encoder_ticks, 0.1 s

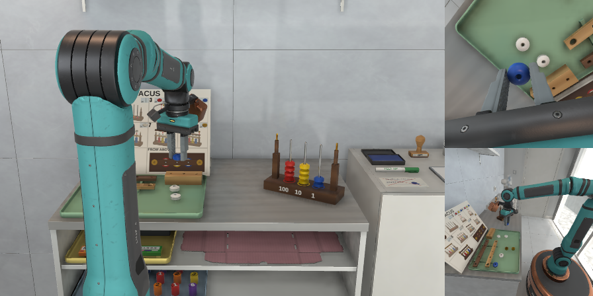R joints -9 -6 112 1 74 22, 580 82 143, 0 1 -100, 23 97 1, 29. Camera -659 -412 599, 91 27 -31, 28 -96 0
1949,1981,3321,2055,2889,2299,29

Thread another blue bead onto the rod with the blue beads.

2026,1998,3288,2049,2904,2225,0
